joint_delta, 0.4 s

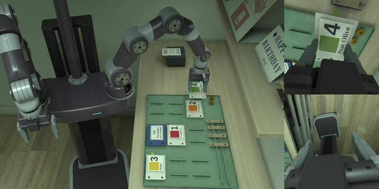R joints -13 -4 7 122 0 56 13, 326 -123 309, 0 0 -100, 0 -100 0, 94. L joints 100 32 24 92 0 33 67, -9 592 102, 1 -1 -100, 22 98 -1, 65. Torso joints 718. Base. Camera 1040 133 1122, -72 12 -69, 18 98 -3

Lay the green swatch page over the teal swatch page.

R500500500500499500501500 L628605445362493585382497 B500500500
